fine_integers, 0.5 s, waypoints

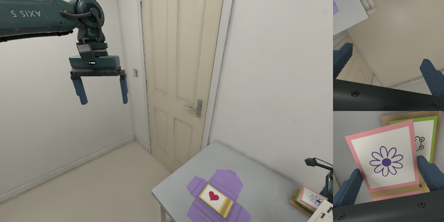R 375 -611 99, -1 -1 -100, 62 -78 0, 87. L 502 157 482, 0 0 -100, 0 100 0, 110. Base. Camera 121 -6 628, 89 -5 -45, -6 -100 0
37504,-61105,9937,29642,10348,-154,8711,50216,15658,48215,1,31410,10,11000,0,0,0

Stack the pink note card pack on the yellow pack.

44970,-43041,9108,29462,10920,-127,8217,50216,15661,48214,3,31408,6,11000,-11,-10,-1
